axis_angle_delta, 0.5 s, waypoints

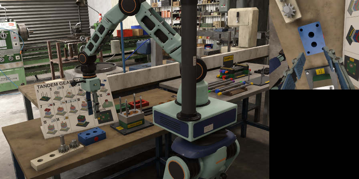R 436 279 142, -1 -1 -100, 100 5 -1, 53. Base. Camera -723 800 608, 80 -54 -27, -57 -82 -5

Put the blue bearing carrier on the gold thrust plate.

position: 0.0 2.5 -5.4; rotation: 0.84 -0.54 0.06 0.6
base: 0.0 0.0 0.0
